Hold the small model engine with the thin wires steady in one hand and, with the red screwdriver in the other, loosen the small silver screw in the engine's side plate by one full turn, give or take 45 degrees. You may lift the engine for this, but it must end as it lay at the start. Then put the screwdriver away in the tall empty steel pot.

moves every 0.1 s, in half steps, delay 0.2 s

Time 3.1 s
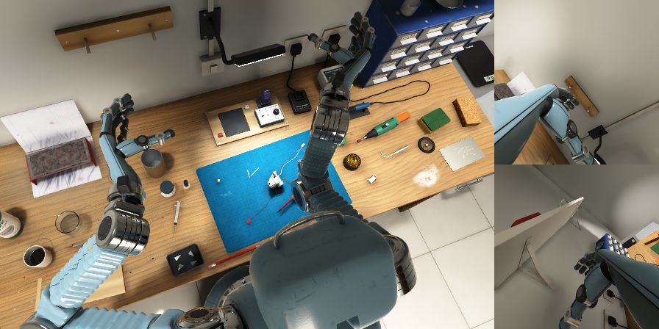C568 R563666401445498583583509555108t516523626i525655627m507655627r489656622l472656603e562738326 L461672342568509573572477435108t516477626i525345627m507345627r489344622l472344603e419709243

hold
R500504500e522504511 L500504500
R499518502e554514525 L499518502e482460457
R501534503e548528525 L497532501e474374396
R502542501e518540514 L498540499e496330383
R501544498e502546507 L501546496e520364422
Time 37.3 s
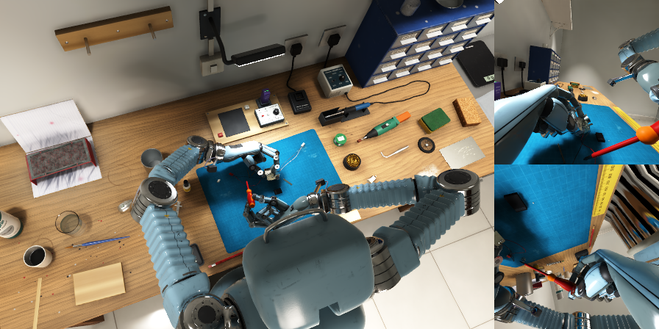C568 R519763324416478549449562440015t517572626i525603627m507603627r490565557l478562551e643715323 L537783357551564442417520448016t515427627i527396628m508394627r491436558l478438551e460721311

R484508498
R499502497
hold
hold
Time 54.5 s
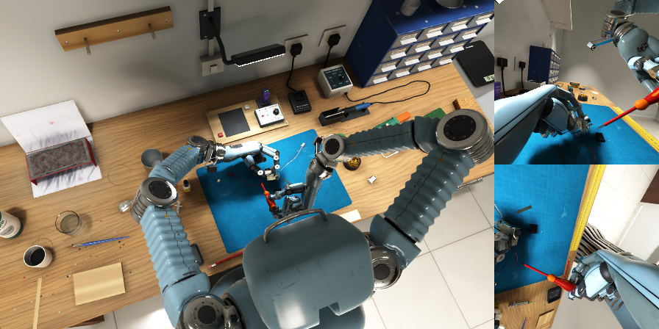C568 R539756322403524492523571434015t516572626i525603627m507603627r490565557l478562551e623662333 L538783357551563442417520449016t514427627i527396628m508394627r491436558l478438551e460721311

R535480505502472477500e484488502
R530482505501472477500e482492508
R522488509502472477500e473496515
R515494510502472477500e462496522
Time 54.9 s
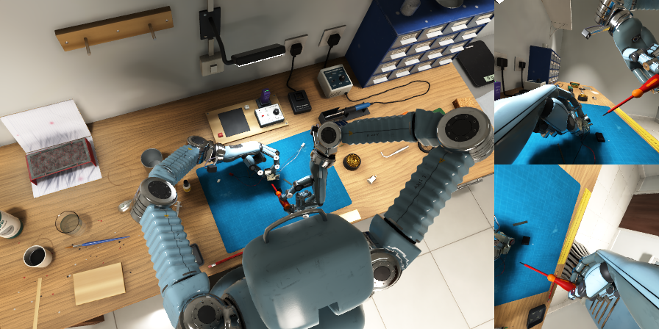C568 R548752322412540473548566442015t516572626i525603627m507603627r490565557l478562551e620659333 L538783357551563442417520449016t514427627i527396628m508394627r491436558l478438551e460722311

R504500512504474478500e451498528
R495506513506474479500e443502531
R492508514507474477500e438508532
R489512517507474477500e438514532
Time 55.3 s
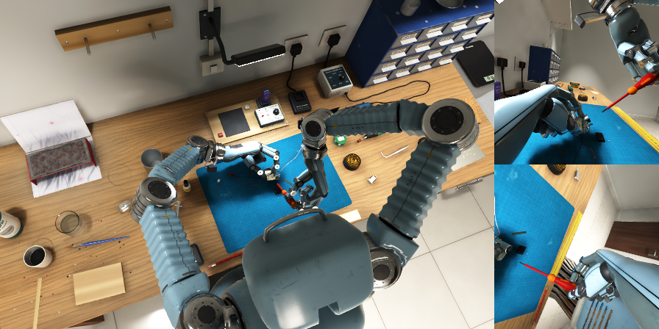C568 R551752324428555458569557455015t516572626i525603627m507603627r490565557l478562551e613658337 L538783357551563442417520449016t514427627i527396628m508394627r491436558l478438551e460721312

R486522525506476479500e436520533
R488524525505482482500e444522528
R492514514503490493500e471516514
hold
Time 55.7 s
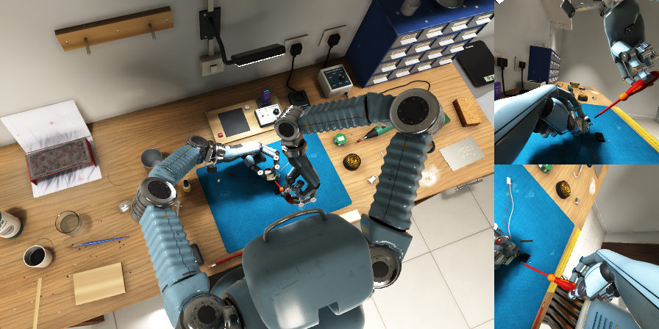C568 R550756329447568448585545473015t516572626i525603627m507603627r490565557l478562551e598661344 L537783357551563442417520449016t514427627i527396628m508394627r491436558l478438551e460721311

hold
hold
hold
hold
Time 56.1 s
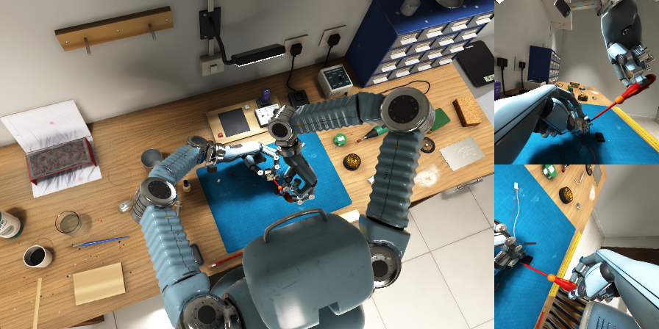C568 R549757330450569448586544475015t516572626i525603627m507603627r490565557l478562551e595663346 L537783357551563442417520449016t514427627i527396628m508394627r491436558l478438551e460721311

hold
R502500501
R505500504
R502502505
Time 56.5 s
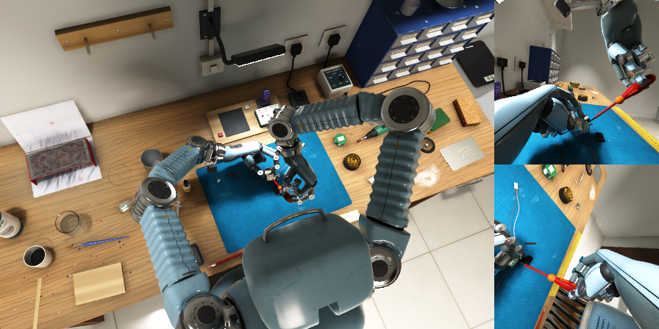C568 R549757330450569448586544475015t516572626i525603627m507603627r490565557l478562551e595663346 L537783357551563442417520449016t514427627i527396628m508394627r491436558l478438551e460721311

R500504506
hold
hold
hold
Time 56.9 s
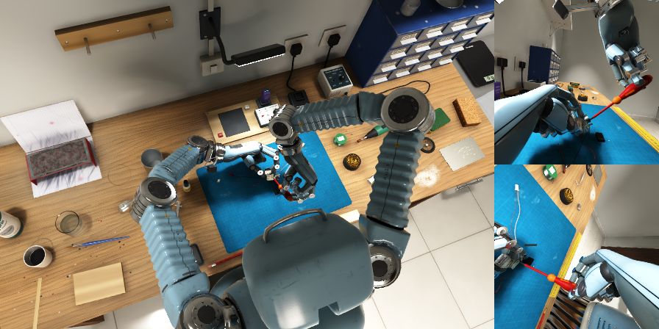C568 R550758331450569448586544475015t516572626i525603627m507603627r490565557l478562551e595664346 L537783357551563442417520449016t514427627i527396628m508394627r491436558l478438551e460721311

R498502499
R497502501
R499502504
hold
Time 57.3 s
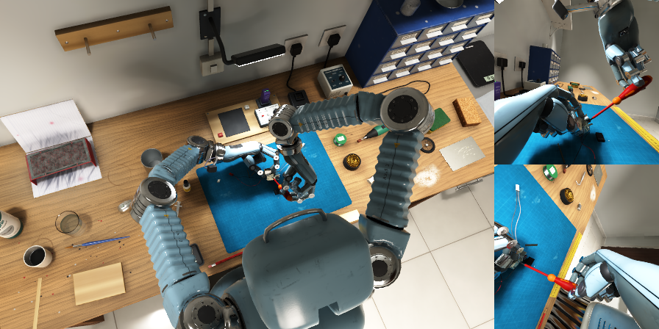C568 R549758331450569448586544475015t516572626i525603627m507603627r490565557l478562551e594664346 L537783357551563442417520449016t514427627i527396628m508394627r491436558l478438551e460721311

R500502500
R499502502
R499502502
R499504502
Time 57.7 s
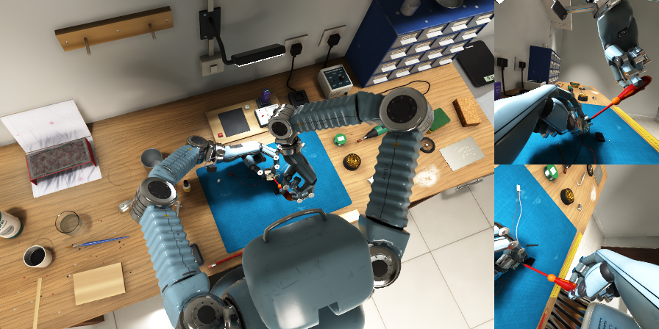C568 R549758331450569448586544475015t516572626i525603627m507603627r490565557l478562551e594664347 L537783357551564442417520448016t514427627i527396627m508393627r491436558l478438551e460722311

hold
hold
hold
hold
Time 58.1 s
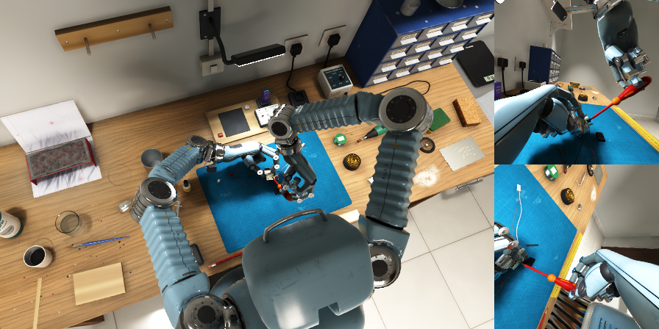C568 R549759331450569447586544475015t516572626i525603627m506603627r490565557l478562551e594664347 L537783357551564442417520448016t514427627i527396627m508393627r491436558l478438551e460722311

R502502501498512510500
R504504500495524519500
R506506500493526523500
R504506500494526526500
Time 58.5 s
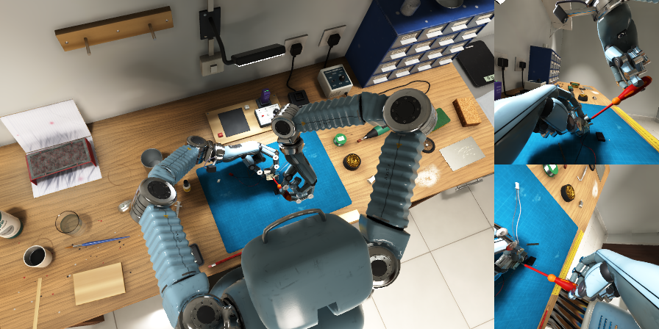C568 R549759331441564451581549467015t516572626i525603627m506603627r490565557l478562551e601665346 L537783357551564442417521448016t514427627i527396627m508393628r491436558l478438551e460722311

R503508497494528526500
R505508498493528523500
R505506498493526523500
R503506499492526525500
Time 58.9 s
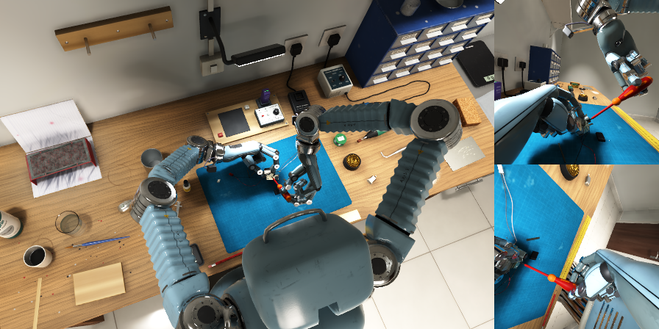C568 R549759331423551460564559452015t516572626i525603627m506603627r490565557l478562551e612669342 L537783357551564442417520448016t514427627i527396627m508393628r491436558l478438551e460722311

R501508496492528525500
R501508496495528524500
R501508496495526524500
R501506496492526525500
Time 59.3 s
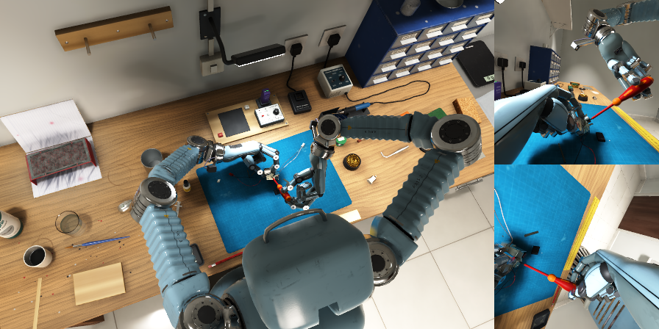C568 R549760330409533475542566438015t516572626i525603627m506603627r490565557l478562551e625674336 L537783357551564442417520448016t514427627i527396627m508393628r491436558l478438551e460722311

R501506498492528525500
R501506498493528523500
R500508496493528523500
R500508496494528526500
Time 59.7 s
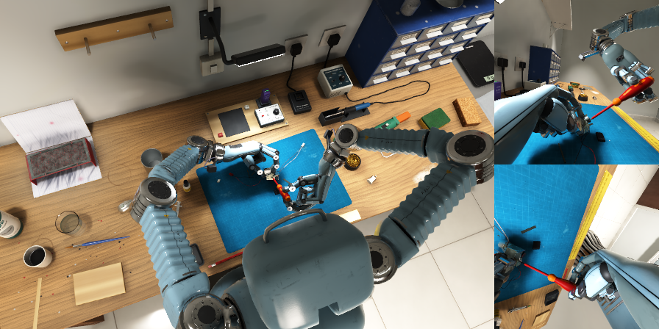C568 R549760330401513495512568427015t516572626i525603627m506603627r490565557l478562551e637679328 L537783357551564442417520448016t514427627i527396627m508393628r491436558l478438551e460722311

R499506497494528526500
R497506497493526523500
R497506497493526523500
R497506497493528523500
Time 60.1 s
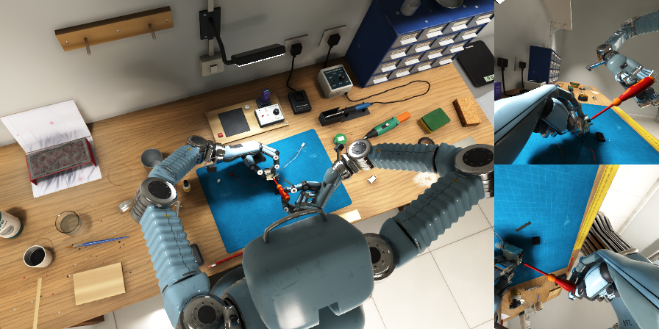C568 R548760329401496513488564424015t516572626i525603627m506603627r490565557l478562551e642682323 L537783357551564442417520448016t514427627i527396627m508393628r491436558l478438551e460722311

R498506495493528523500
R498506495495526524500
R497506497494526526500e502522505
R495506496492528525500
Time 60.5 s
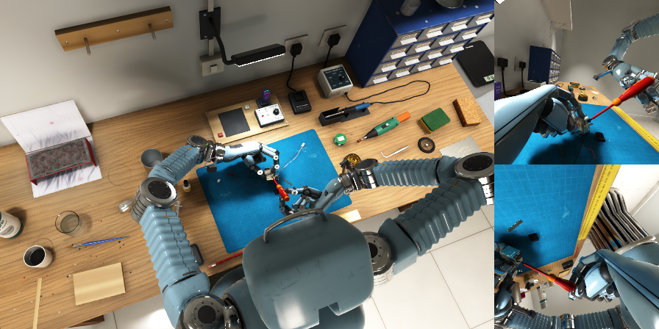C568 R548760329409478535459555427015t516572626i525603627m507603627r490565557l478562551e645687320 L537783357551564442417520448016t514427627i527396627m508393628r491436558l478438551e460722311

R495506496493528523500
R495506496493526523500
R493504497493526523500
R493504497493528523500
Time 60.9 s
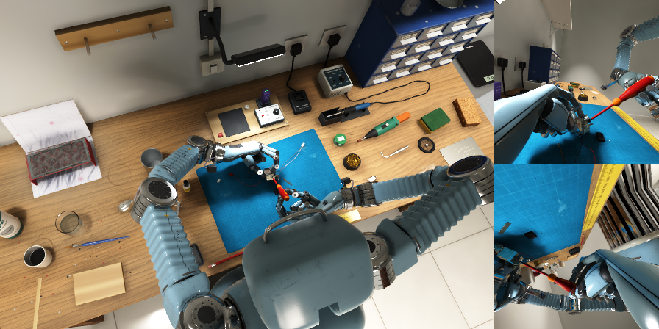C568 R547761329424465554436541435015t516572626i525603627m507603627r490565557l478562551e645695322 L537783357551564442417520448016t514427627i527396627m508393628r491436558l478438551e460721311

R493504497492528525500
R494504498493524523500
R496502499495516513500
hold
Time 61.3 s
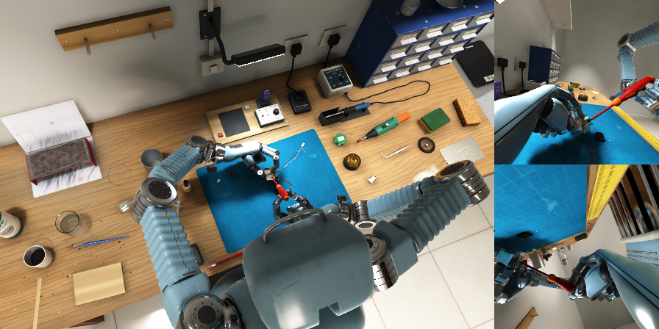C568 R547761329441457568420526447015t515572626i525603627m507604627r490565557l478562551e644704323 L537783357551564442417520448016t514427627i527396627m508393628r491436558l478438551e460721311

R499502502
hold
R503498499500498500500
R508478484502492494500
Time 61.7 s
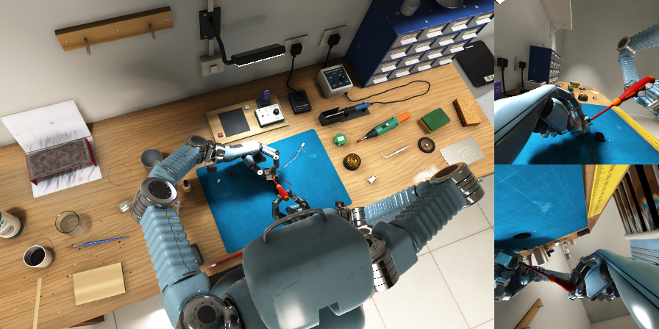C568 R547761328446456571416523450015t515572626i525603627m507604627r490565557l478562551e644708323 L537783357551564442417520448016t514427627i527396627m508393628r491436558l478438551e460721311

R514460469502486488500
R516466476505480482500
R513478490506476479500
R510486497505474476500
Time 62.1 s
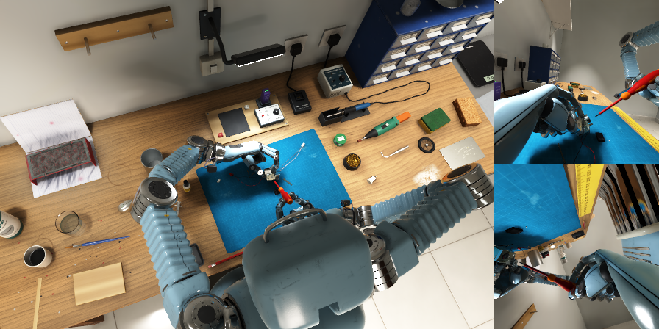C568 R549755324436459565424531443015t516572626i525603627m507603627r490565557l478562551e648697318 L538783357551563442417520449016t514427627i527396627m508393627r491436558l478438551e460722311

R503490499505474476500
R476500501507480477500
R447510503511488478500
R426520503511496483500
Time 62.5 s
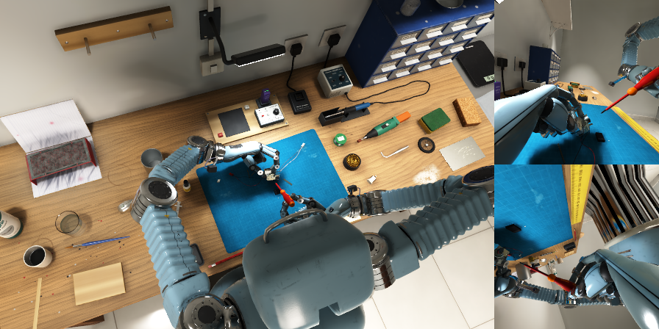C568 R547754323419470550442546433015t516572626i525603627m507603627r490565557l478562551e649687314 L538783357551564442417520449016t514427627i527396627m508394627r491436558l478438551e460722311

R412526505510502487500e465542562
R409530503508506486500e459560561
R411532502508506486500
R432524497506504490500
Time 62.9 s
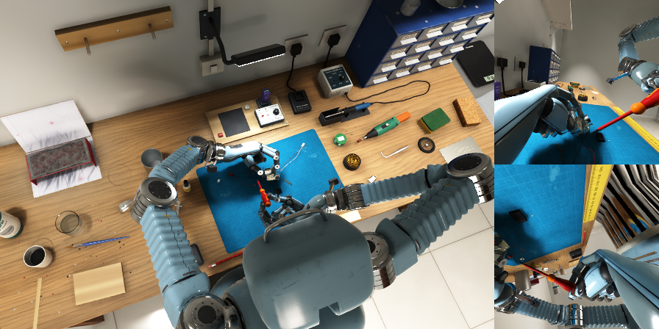C568 R529759324416476548448558437015t516572626i525603627m507603627r490565557l478562551e642696326 L537783357551563442417520448016t514427627i527396627m508393627r491436558l478438551e459722311

R454516497505504493500e498578495
R461512489501500496500e506594474
R462514494501500496500e506608462
R469514507504504495500e499592465
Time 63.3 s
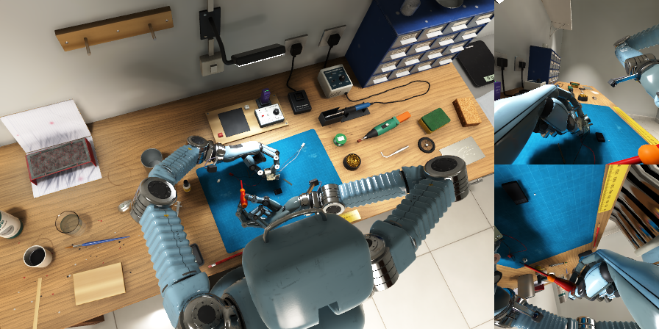C568 R517763324415479549450563440015t516572626i525603627m507603627r490565557l478562551e640710328 L538783357551564442417520449016t514427627i527396627m508394627r491436558l478438551e459721311

R483508511503506497500e496548481
Re498516493
hold
hold
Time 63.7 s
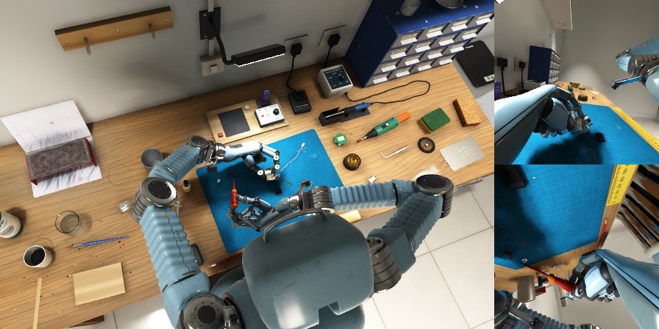C568 R512766324416480550451565443015t516572626i525603627m507603627r490565557l478562551e640728322 L538783357551563442417520449016t514427627i527396627m508393627r491436558l478438551e460722311

R506496496499494497500
R512494496500490494500
R514494501501490492500
R509494493498488493500
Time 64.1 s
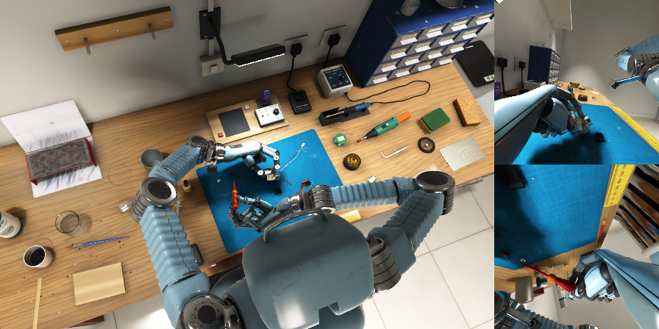C568 R513765323413482547454566441015t516572626i525603627m507603627r490565557l478562551e639721325 L538783357551563442417520449016t514427627i527396627m508393627r491436558l478438551e460721312

R511494494498488493500
R519494507501492492500e458396546
R524492511502492490500e455390538
R525490503500488489500e448392534
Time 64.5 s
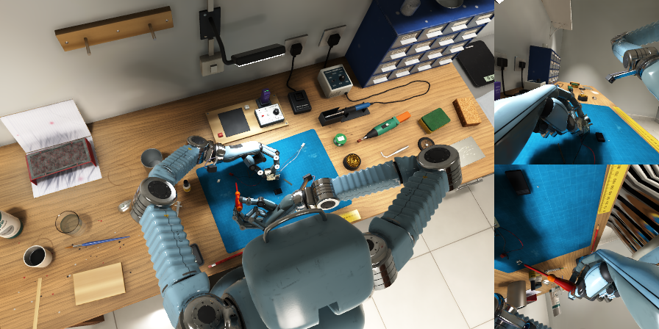C568 R516764323409487540462568437015t516572626i525603627m507603627r490565557l478562551e632701336 L537783357551563442417520448016t514427627i527396627m508393627r491436558l478438551e460722311

R525488501501484487500e450404519
R530488501499480485500e451406511
R536484501498476482500e457408500
R538480502499474480500e484430485
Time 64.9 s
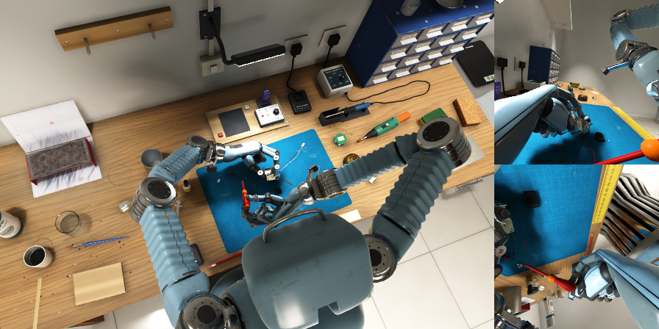C568 R522762323405496530476571434015t516572626i525603627m507603627r490565557l478562551e622679340 L538783357551563442417520449016t514427627i527396627m508393627r491436558l478438551e460722312

R538482502500474478500e504458478
R538484502500474478500e512472479
R540484503500472478500e507476483
R539484504500472478500e501474487
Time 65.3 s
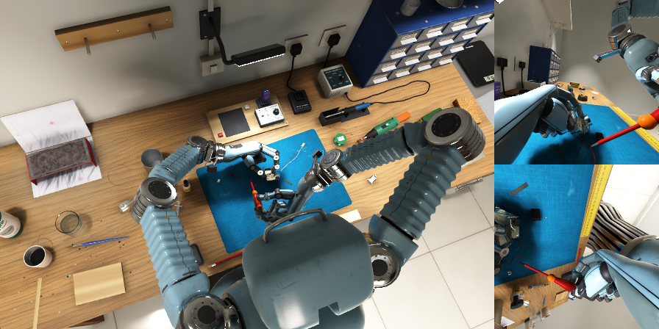C568 R530759323401508513497572431015t516572626i525603627m507603627r490565557l478562551e621668337 L538783357551563442417520449016t514427627i527396627m508394627r491436558l478438551e460722311

R539482504500472478500e493474491
R536480506502472479500e490478494
R536480506501470477500e487482499
R535480505501470477500e484486502
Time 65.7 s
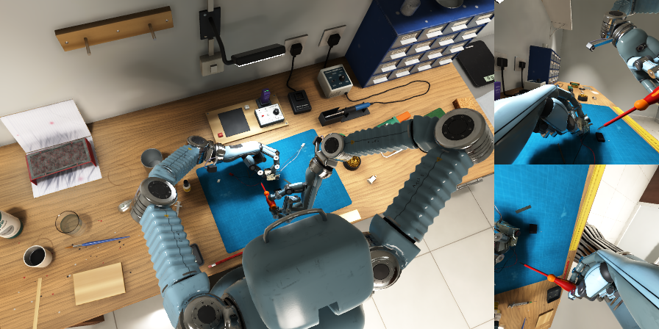C568 R540755323404526490526570434015t516572626i525603627m507603627r490565557l478562551e622661333 L538783357551563442417520449016t514427627i527396627m508393627r491436558l478438551e460722311

R532482506500472478500e485490505
R530484505500472478500e482492508
R523486507502472479500e471494514
R513492510504472478500e462498522
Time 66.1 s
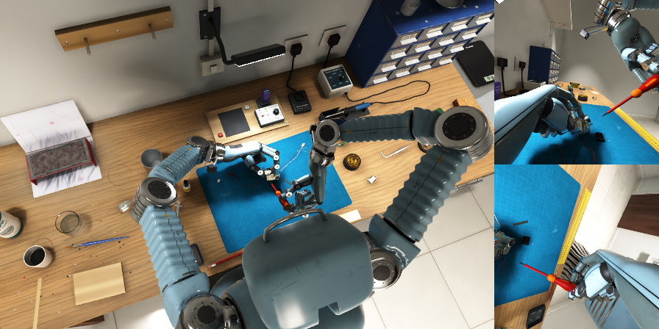C568 R548752323413540472548565441015t516572626i525603627m507603627r490565557l478562551e619659333 L537783357551563442417520449016t514427627i527396627m508393627r491436558l478438551e460722311

R502500511504472478500e451500528
R495506513504474478500e443504531
R492508516507474477500e438508532
R488512519507476477500t501515495i498490498m500492498e436514531
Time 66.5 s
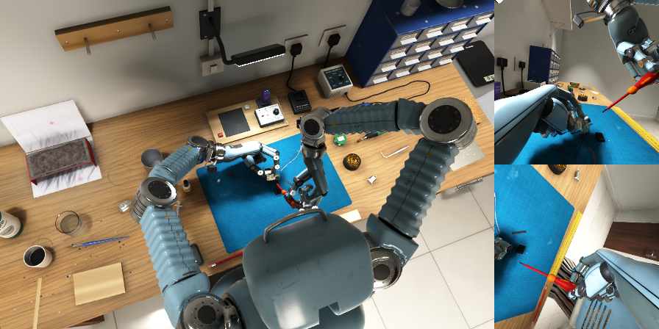C568 R551752325428554456570556455015t516572626i525603627m507603627r490565557l478562551e612658338 L538783357551563442417520449016t514427627i527396627m508393627r491436558l478438551e460722311

R486522525506476479500e436526533
R488524525504480484500e444528528
R493514512503490493500
hold
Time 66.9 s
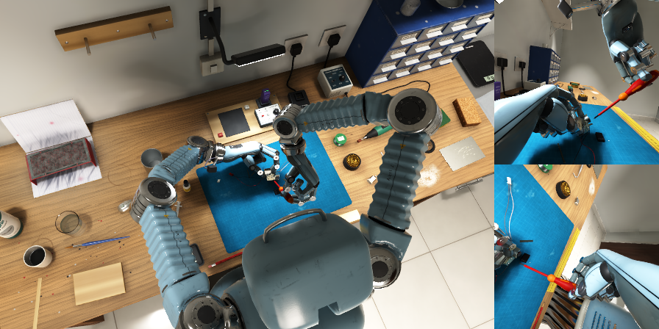C568 R549756330450568446586543474015t516572627i525603627m507604627r490565557l478562551e595663346 L537783357551563442417520448016t514427627i527396627m508393627r491436558l478438551e459721311

hold
R500500500
hold
R502498501
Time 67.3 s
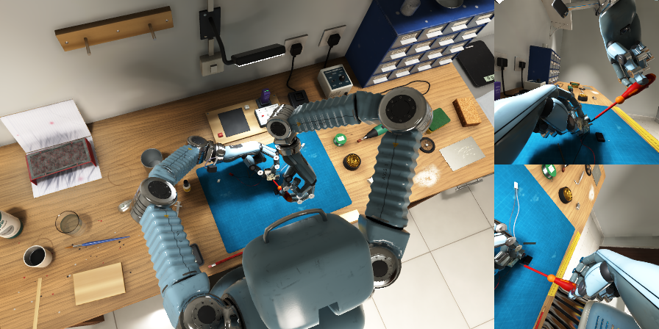C568 R549757330451569446587543475015t516572627i525603627m507604627r490565557l478562551e594663346 L538783357551563442417520449016t514427627i527396627m508393627r491436558l478438551e460722311

R505498504
R506500507
R503502508
R500504504
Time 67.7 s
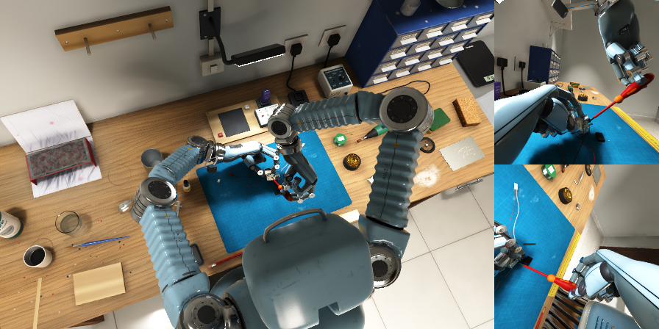C568 R550757331451569447587543475015t516572627i525603627m507604627r490565557l478562551e594663346 L538783357551563442417520449016t514427627i527396627m508393627r491436558l478438551e460722311

hold
hold
hold
R499500502
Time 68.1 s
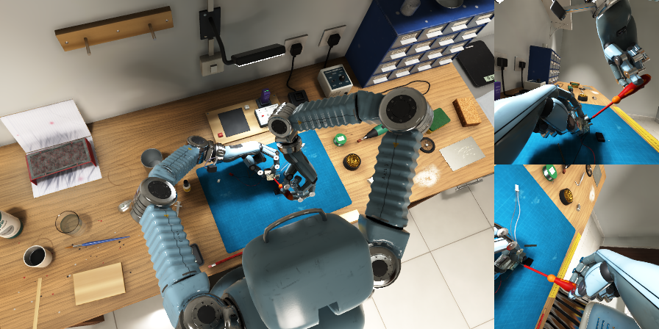C568 R550757331451569446587543475015t516572627i525603627m507604627r490565557l478562551e594664347 L537783357551563442417520449016t514427627i527396627m508393627r491436558l478438551e460722311

R497502501
R497502501
R499502502
hold
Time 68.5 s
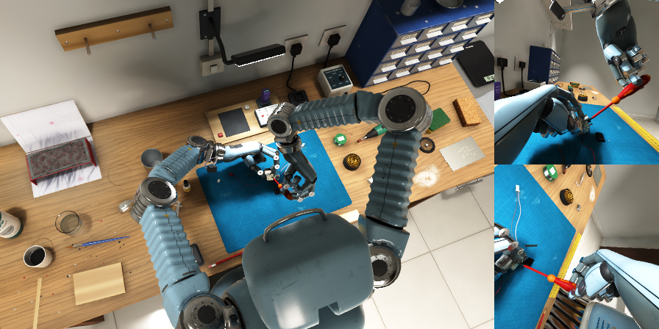C568 R549758332451569446587543475015t516572627i525603627m507604627r490565557l478562551e594664347 L537783357551563442417520449016t514427627i527396627m508393627r491436558l478438551e460722311

R499502502
hold
R499502502
hold
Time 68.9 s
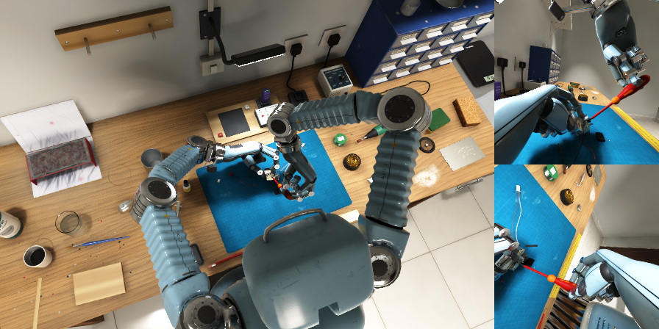C568 R549758332451568446587543475015t515572627i525603627m507604627r490565557l478562551e593664347 L537783357551564442417520448016t514427627i527396627m508393627r491436558l478438551e460722311

hold
R502504501498512510500
R504506500495524519500
R507506498493526523500
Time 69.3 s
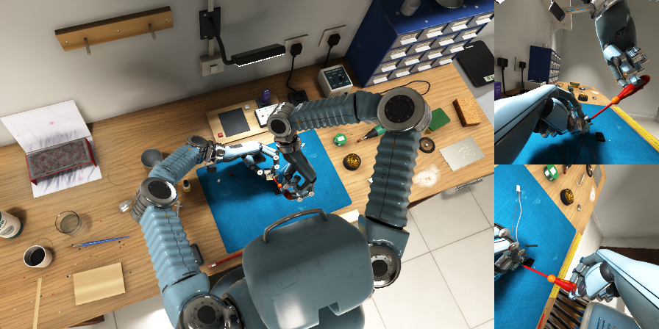C568 R549758332447567448585545471015t515572627i524603627m507604627r490565557l478562551e596665347 L537783357551564442417521448016t514427627i527396627m508393628r491436558l478438551e460722311

R504506500493526523500
R503506499493528523500
R503506497492528525500
R505506498494528526500t503514494
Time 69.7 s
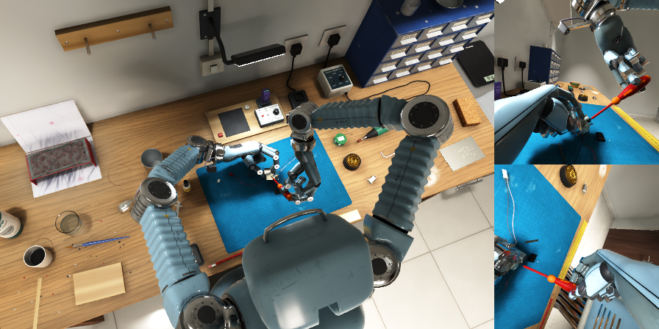C568 R549759332429555456571555455015t515572627i524603627m507604627r490565557l478562551e607668344 L537783357551564442417520448016t514427627i527396627m508393628r491436558l478438551e460722311

R503506497493528523500
R503506497493526523500
R501508496493526523500
R501508496493528523500
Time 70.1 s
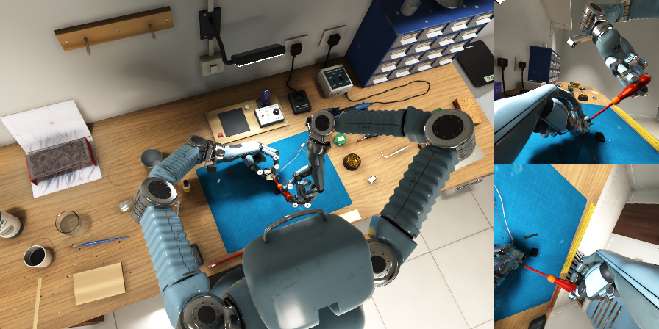C568 R550759331413538470549563439015t515572626i524603627m507604627r490565557l478562551e621672339 L537783357551564442417520448016t514427627i527396627m508393628r491436558l478438551e460722311

R501506496493528523500
R500506496493528523500
R500506496493528523500
R500506496493526523500
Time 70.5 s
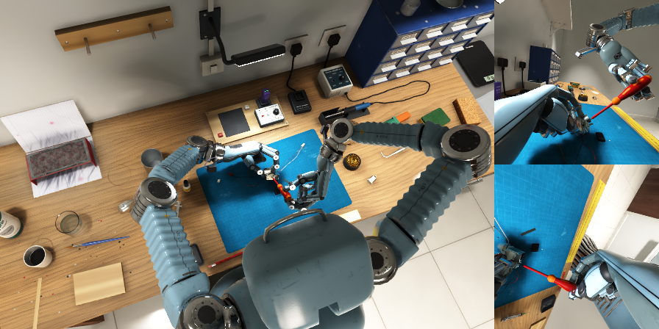C568 R549759330402519489521565427015t515572626i524603627m507604627r490565557l478562551e634678330 L537783357551564442417520448016t514427627i527396627m508393628r491436558l478438551e460722311

R500506494493526523500
R500506496493528523500
R498506495493528523500
R498506495493526523500
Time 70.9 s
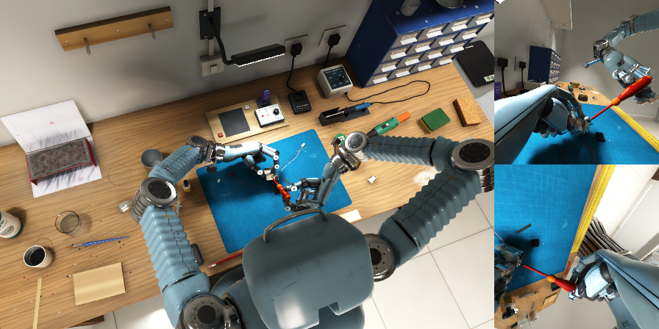C568 R549760330400503507497563423015t516572626i524603627m507604627r490565557l478562551e639681326 L537783357551564442417520448016t514427627i527396627m508393628r491436558l478438551e460722311

R498506495493526523500
R496506494493526523500
R496504494493526523500
R496504494493526523500e504522500
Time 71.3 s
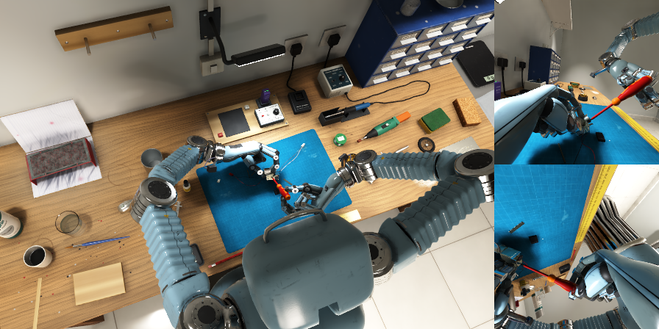C568 R549760330405487527470556423015t516572626i524603627m507604627r490565557l478562551e644685321 L537783357551564442417520448016t514427627i527396627m508393628r491436558l478438551e460722311

R496504494494526521500
R497502497497516514500
hold
hold
